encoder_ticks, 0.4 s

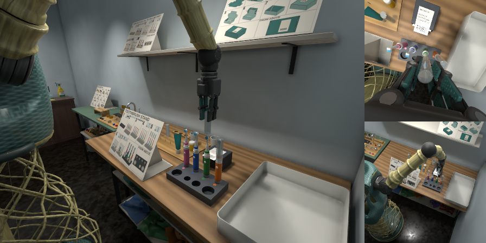R joints 155 33 -22 111 -30 -36 -6, 584 -588 1130, 1 0 -100, -7 -100 0, 24. Torso joints 812. Base. Camera 7 -945 1335, 72 62 -32, 65 -76 -2
3807,2425,1799,3306,1705,1643,1976,24,812,0,0,2048

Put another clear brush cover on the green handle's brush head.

3776,2433,1802,3306,1701,1674,1978,1,812,0,0,2048
